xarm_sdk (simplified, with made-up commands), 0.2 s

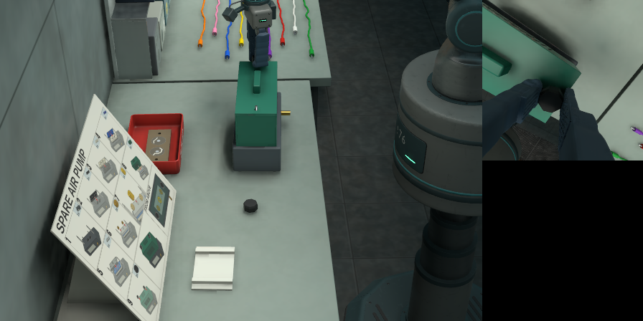R 446 -266 179, 1 0 -100, -5 -100 0, 29. Camera 965 1348 1146, -22 -77 -60, -95 30 -2
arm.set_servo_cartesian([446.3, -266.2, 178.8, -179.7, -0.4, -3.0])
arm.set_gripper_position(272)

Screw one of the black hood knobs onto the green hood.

arm.set_servo_cartesian([442.8, -265.5, 176.4, -180.2, -0.1, -15.1])
arm.set_gripper_position(3)
